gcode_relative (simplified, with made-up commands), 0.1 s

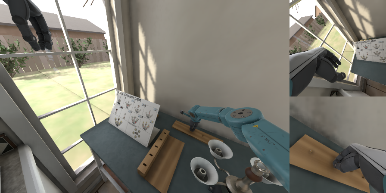R 585 -520 33, -8 19 -98, 38 -90 -20, 0, tips 15 47 123, 21 53 125, 4 51 124. L 542 176 615, 0 0 -100, -100 0 0, 30, tips 16 -24 124, 21 -69 125, 4 -69 125. Base. Head -16 28. Camera 162 -25 616, 85 -24 -47, -27 -96 0

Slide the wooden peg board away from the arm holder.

T1 G91 G1 X-8.6 Y-6.1 Z0.0 A0.1 B0.2 C0.0 S0.2
T1 M100 (thumb) -0.5 -2.3 1.3
T1 M100 (index) -0.6 1.3 0.4
